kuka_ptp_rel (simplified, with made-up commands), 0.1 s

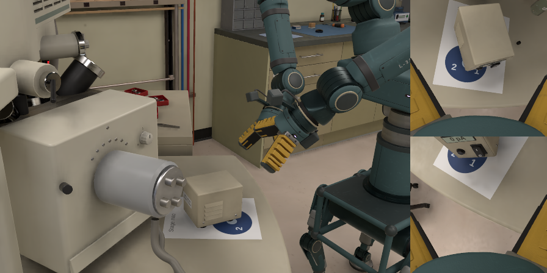R joints 7 64 11 110 6 -35 -20, 611 -38 119, 67 29 -69, 11 -95 -29, 87. L joints 22 64 29 83 -40 10 -11, 723 86 190, 51 -49 -71, -54 -82 18, 87. Torso joints 91. Camera 1278 690 557, -52 -76 -39, -83 56 2

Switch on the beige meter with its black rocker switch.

END
